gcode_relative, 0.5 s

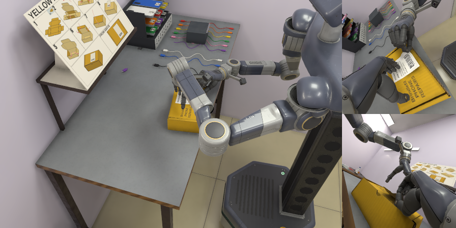R 443 -35 93, 50 72 -49, 28 40 87, 0, tips 17 39 108, 19 49 109, 7 45 63, -10 43 56, -22 41 51. L 496 35 106, -1 17 -98, -7 98 17, 76, tips 15 -2 124, 22 -92 125, 4 -92 126, -12 -92 121, -28 -94 108. Base. Camera 319 954 1005, 17 -67 -73, -97 -23 -2

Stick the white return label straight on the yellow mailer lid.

T1 G91 G1 X-0.3 Y0.3 Z0.2
T2 G91 G1 X-10.1 Y8.8 Z-14.1 A0.0 B0.0 C0.0 S75.9
